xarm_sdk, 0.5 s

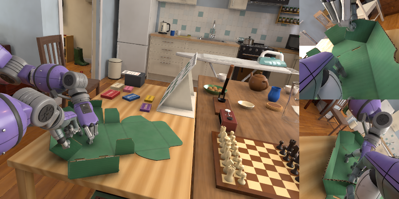R 459 -110 844, 31 5 -95, 20 97 12, 0, tips 17 38 105, 19 53 107, 7 44 64, -10 41 57. L 507 2 779, 2 0 -100, -36 93 -1, 29, tips 16 -17 107, 16 -77 108, 6 -44 74, -10 -40 66. Base. Camera 472 -699 1230, 33 87 -36, 94 -32 11
right.set_servo_cartesian([458.9, -110.0, 843.8, 172.6, 17.0, 166.1])
right.set_gripper_position(0)
right.move_thumb(16.6, 38.1, 105.1)
right.move_index(19.0, 53.5, 107.1)
right.move_middle(6.6, 44.0, 64.3)
right.move_ring(-9.8, 41.5, 56.7)
left.set_servo_cartesian([506.5, 2.3, 779.1, -179.5, 1.1, -158.8])
left.set_gripper_position(255)
left.move_thumb(16.0, -16.6, 106.6)
left.move_index(16.0, -77.1, 107.5)
left.move_middle(6.3, -43.6, 74.5)
left.move_ring(-10.0, -40.5, 66.3)
base.move(0.0, 0.0, 0.0)

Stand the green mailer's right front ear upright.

right.set_servo_cartesian([508.8, -108.9, 815.6, 169.7, 16.8, 165.9])
right.move_thumb(18.8, 46.0, 101.5)
right.move_index(20.4, 45.6, 102.3)
right.move_middle(6.6, 44.8, 63.5)
right.move_ring(-9.8, 43.5, 55.5)
left.set_servo_cartesian([504.3, 3.1, 766.9, -180.0, 0.6, -159.1])
left.set_gripper_position(263)
left.move_thumb(15.0, -16.6, 107.6)
left.move_index(15.0, -79.0, 109.5)
left.move_middle(6.4, -43.7, 73.9)
base.move(0.1, 0.1, 0.0)
